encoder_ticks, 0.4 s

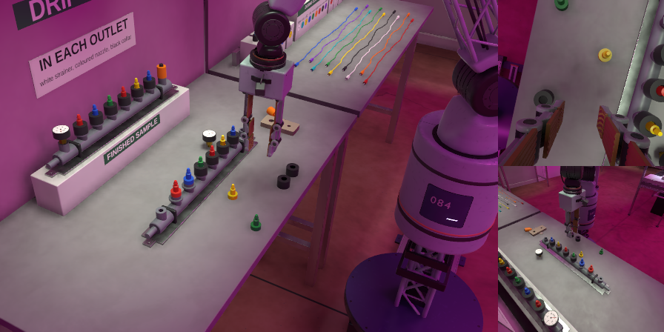R joints 58 27 127 1 25 -65, 343 -498 125, 2 -1 -100, 11 -99 1, 51. Torso joints 132. Base. Camera 1437 -3 919, -73 -35 -59, -46 89 4
2709,2358,3494,2057,2328,1307,51,132,0,0,2048

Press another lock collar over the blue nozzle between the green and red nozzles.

2736,2348,3613,2051,2231,1285,51,132,0,0,2048
